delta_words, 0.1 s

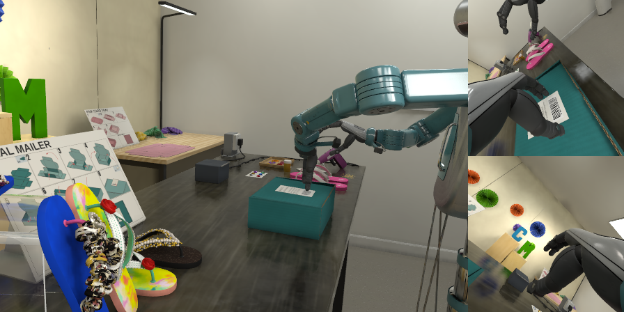R 340 213 1461, -77 57 28, -54 -82 20, 73, tips 15 3 124, 21 91 125, 4 91 125. L 240 310 1237, 0 100 0, -18 0 -98, 70, tips 16 -5 125, 21 -88 125, 4 -92 126. Base. Camera 1337, 1 19 98, 100 -4 0

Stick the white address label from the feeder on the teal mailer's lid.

R up 1 tipaway 0 open 1t500501500i500500500m500500500 L left 12 up 28 near 37 tipaway 0 open 4t499503500i500497500m500501500
